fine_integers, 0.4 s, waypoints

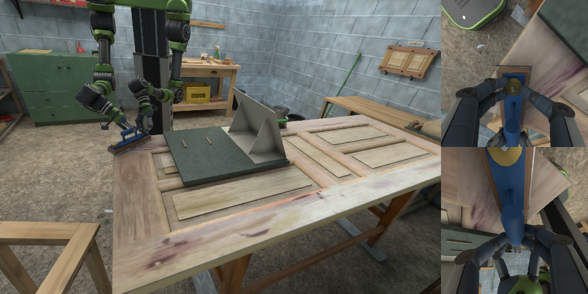R 567 79 888, -50 29 -82, -51 -86 0, 19, tips 0 -17 143, 12 20 146, -12 17 144. L 498 119 854, 15 -10 -98, 56 83 0, 18, tips 0 17 143, 12 -18 145, -12 -18 145. Base. Camera 1484 500 1373, -86 4 -51, -2 99 10
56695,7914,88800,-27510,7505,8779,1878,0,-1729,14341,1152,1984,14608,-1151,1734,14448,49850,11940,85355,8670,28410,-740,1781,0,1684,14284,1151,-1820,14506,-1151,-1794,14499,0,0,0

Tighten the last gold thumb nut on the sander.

56552,7814,87625,-27543,7541,8732,427,0,911,12996,1151,-433,13629,-1152,-172,13724,50017,11841,85274,18769,23424,-1644,281,0,-710,13088,1151,154,13702,-1152,124,13710,9,5,0
